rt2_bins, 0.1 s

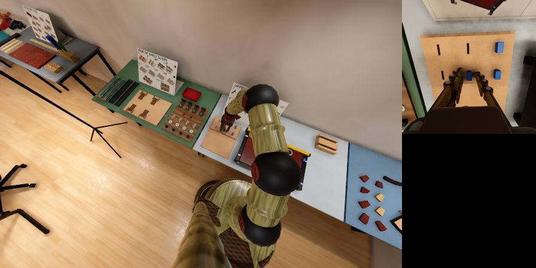R 551 260 48, 0 0 -100, 0 -100 0, 34. Base. Camera 33 223 1053, 36 18 -92, 44 -90 0

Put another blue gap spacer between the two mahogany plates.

0 128 128 128 128 128 128 255 128 128 128
